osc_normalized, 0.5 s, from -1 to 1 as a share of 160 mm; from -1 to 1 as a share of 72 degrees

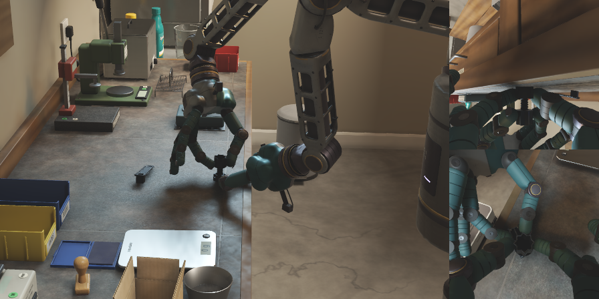R 720 -115 64, -21 65 -73, 94 35 4, 30, tips 0 -31 231, 37 124 232, 0 28 234, -37 124 232. L 681 -73 21, 62 -60 -50, 70 71 2, 19, tips 0 26 231, 37 -125 232, 0 -22 233, -37 -124 232. Camera 656 1803 910, 2 -92 -39, -100 -3 2

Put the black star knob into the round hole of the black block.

[0.010, -0.018, -0.003, 0.000, 0.000, 0.000, 0.85, 0.000, 0.000, 0.000, 0.000, 0.000, 0.000, 0.000, 0.000, 0.000, 0.000, 0.000, 0.000, 0.000, 0.000, 0.000, 0.000, 0.000, 0.000, 0.96, 0.000, 0.000, 0.000, 0.000, 0.000, 0.000, 0.000, 0.000, 0.000, 0.000, 0.000, 0.000]
